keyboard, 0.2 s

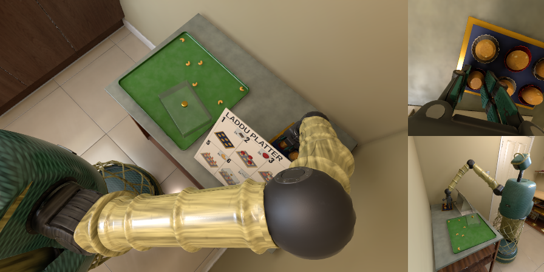R 378 891 238, 1 100 1, 61 0 -79, 33. Base. Camera 930, 4 96 28, 100 -4 0

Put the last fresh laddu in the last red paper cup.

> a1 z15
